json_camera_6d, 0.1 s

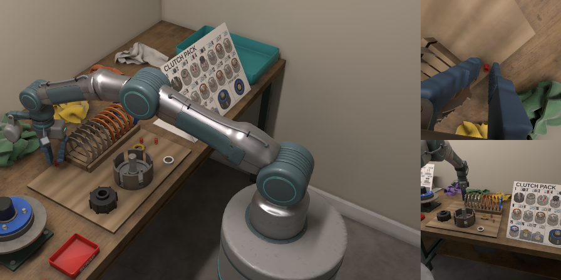R -514 60 1512, -5 76 65, -100 -4 -3, 19. Base. Camera 1108, 5 -76 -65
{"arm": {"position": [-0.514, 0.060, 1.512], "rotation": [-0.006, 0.648, -0.761, -0.999, -0.042, -0.027], "gripper": 0.019}, "base": [0.000, 0.000, 0.000]}

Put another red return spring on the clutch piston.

{"arm": {"position": [-0.515, 0.074, 1.525], "rotation": [-0.007, 0.648, -0.761, -0.999, -0.043, -0.028], "gripper": 0.019}, "base": [0.000, 0.000, 0.000]}
